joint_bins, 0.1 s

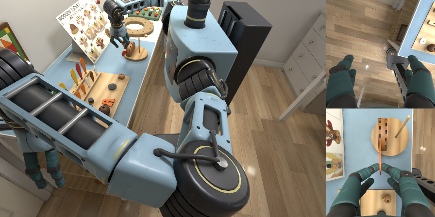R joints 107 93 -112 132 -105 102 52, 325 -410 928, -8 -31 -95, -97 24 0, 0, tips 19 -8 131, 19 7 131, -19 23 131, -19 -23 131. L joints 139 71 -122 107 -71 99 -56, 420 343 1073, 0 0 -100, 0 -100 0, 112, tips 19 66 131, 19 -66 131, -19 -66 131, -19 66 131. Torso joints 671. Base. Camera 231 551 1468, -13 -64 -75, -99 11 8

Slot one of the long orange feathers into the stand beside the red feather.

127 129 128 127 127 127 127 0 128 128 128 128 128 128 128 128 128 128 128 128 128 128 128 128 128 128 128 255 128 128 128 128 128 128 128 128 128 128 128 128 128 128 128 128
